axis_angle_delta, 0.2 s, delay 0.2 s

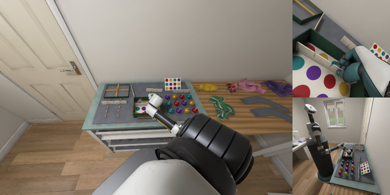R 409 -428 57, 11 -5 -99, 77 -62 11, 0, tips 15 40 124, 24 52 125, 5 52 126, -10 43 56, -22 42 51. Base. Head -42 49. Camera 48 -57 717, 49 -44 -75, -67 -74 0

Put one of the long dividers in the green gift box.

position: 0.0 0.0 -0.6; rotation: 0.67 0.22 0.71 0.1; gripper: 0.0; thumb: 0.1 1.1 -0.4; index: -0.1 -0.4 -0.2; middle: 0.0 -0.6 -0.3; ring: 0.0 0.0 0.0; little: 0.0 0.0 0.0
base: 0.0 0.0 0.0
